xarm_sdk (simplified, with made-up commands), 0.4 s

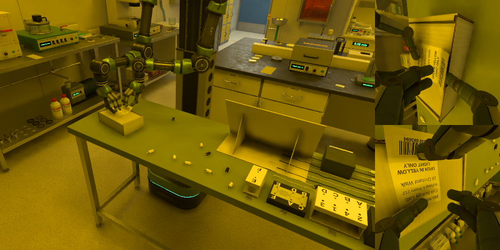R 527 -121 946, 6 64 -77, 7 77 64, 30, tips 0 -24 146, 12 23 147, -12 23 146. L 440 -115 944, 69 -8 -72, -72 8 -69, 16, tips 0 19 146, 12 -15 146, -12 -15 146. Base. Camera 1369 829 1608, -74 -43 -52, -52 85 4
right.set_servo_cartesian([527.5, -121.5, 946.5, 140.2, 0.4, 174.6])
right.set_gripper_position(203)
right.move_thumb(0.0, -24.2, 145.5)
right.move_index(11.5, 23.4, 147.1)
right.move_middle(-11.5, 22.6, 146.2)
left.set_servo_cartesian([440.0, -114.6, 943.8, -136.2, 0.1, -96.5])
left.set_gripper_position(110)
left.move_thumb(0.0, 18.6, 145.8)
left.move_index(11.5, -14.6, 146.2)
left.move_middle(-11.5, -14.9, 146.3)
base.move(0.0, 0.0, 0.0)

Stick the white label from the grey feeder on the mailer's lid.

right.set_servo_cartesian([525.7, -121.3, 942.7, 140.2, -0.1, 174.7])
right.set_gripper_position(266)
right.move_thumb(0.0, -33.4, 147.5)
right.move_index(11.5, 23.3, 147.2)
right.move_middle(-11.5, 23.0, 146.3)
left.set_servo_cartesian([444.0, -115.4, 942.1, -144.0, -0.1, -96.5])
left.set_gripper_position(104)
left.move_thumb(0.0, 17.6, 145.9)
left.move_index(11.5, -14.8, 146.1)
left.move_middle(-11.5, -15.0, 146.2)
